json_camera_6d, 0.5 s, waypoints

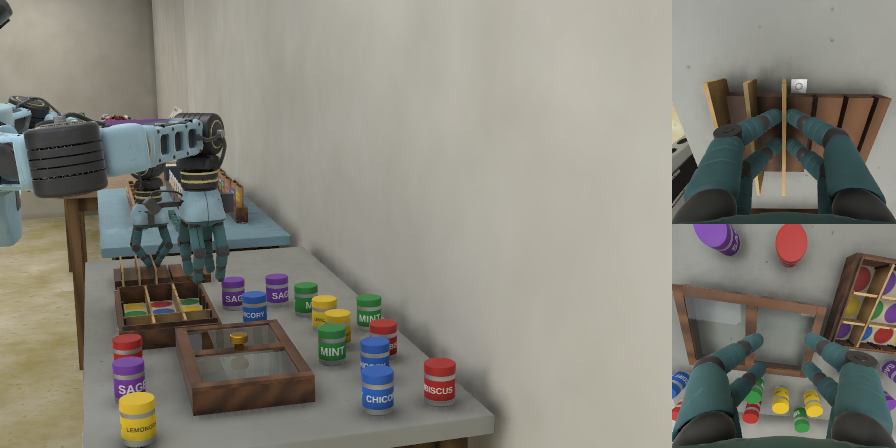R -215 74 1415, 1 98 19, -41 -17 90, 41, tips 19 -29 131, 19 29 131, -19 29 131, -19 -29 131. L -423 81 2005, 1 98 19, 96 -7 27, 2, tips 19 8 132, 19 -9 131, -19 -8 132, -19 10 131. Base. Camera 502, -1 -98 -19
{"right": {"position": [-0.215, 0.074, 1.415], "rotation": [-0.914, 0.092, -0.395, -0.405, -0.171, 0.898], "gripper": 0.041, "thumb": [0.019, -0.029, 0.131], "index": [0.019, 0.029, 0.131], "middle": [-0.019, 0.029, 0.131], "ring": [-0.019, -0.029, 0.131]}, "left": {"position": [-0.423, 0.081, 2.005], "rotation": [-0.275, -0.182, 0.944, 0.961, -0.065, 0.267], "gripper": 0.002, "thumb": [0.019, 0.008, 0.132], "index": [0.019, -0.009, 0.131], "middle": [-0.019, -0.008, 0.132], "ring": [-0.019, 0.010, 0.131]}, "base": [0.000, 0.000, 0.000]}

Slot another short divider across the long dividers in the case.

{"right": {"position": [-0.215, 0.074, 1.415], "rotation": [-0.914, 0.092, -0.395, -0.405, -0.171, 0.898], "gripper": 0.042, "thumb": [0.019, -0.029, 0.131], "index": [0.019, 0.029, 0.131], "middle": [-0.019, 0.029, 0.131], "ring": [-0.019, -0.029, 0.131]}, "left": {"position": [-0.420, 0.025, 1.979], "rotation": [-0.195, -0.188, 0.962, 0.981, -0.058, 0.188], "gripper": 0.000, "thumb": [0.019, -0.009, 0.123], "index": [0.019, 0.014, 0.118], "middle": [-0.019, 0.018, 0.117], "ring": [-0.019, -0.014, 0.118]}, "base": [0.000, 0.000, 0.000]}
